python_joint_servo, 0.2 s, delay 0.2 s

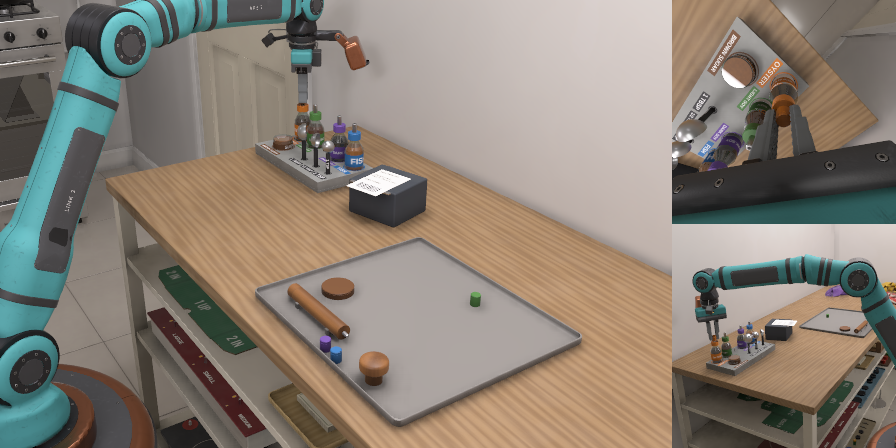R joints -36 26 70 0 84 55, 755 501 136, 0 0 -100, 33 94 0, 16. Base. Camera 275 -1255 680, 27 86 -44, 95 -30 0
arm.servo_j([-0.626, 0.455, 1.214, -0.001, 1.467, 0.961])
arm.gripper.move(0.016)
base.move(0.000, 0.000, 0.000)

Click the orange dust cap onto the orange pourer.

arm.servo_j([-0.626, 0.456, 1.218, -0.001, 1.464, 0.961])
arm.gripper.move(0.007)
